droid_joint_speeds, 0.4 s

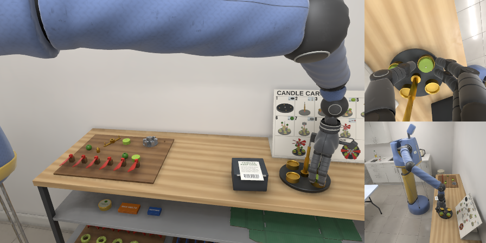R joints 83 54 -114 52 -63 14 -77, 811 -767 56, 0 0 -100, -98 19 0, 46, tips 0 -35 177, 15 34 178, -15 34 178. Torso joints 902. Base. Camera -92 -703 638, 80 43 -41, 45 -89 -5

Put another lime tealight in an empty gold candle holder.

[0.28, 0.12, -0.06, 0.25, -0.18, -0.05, 0.06, 0.70, 0.000, 0.000, 0.000, 0.000, 0.000, 0.000, 0.000, 0.000, 0.000, 0.001, 0.000, 0.000, 0.000]
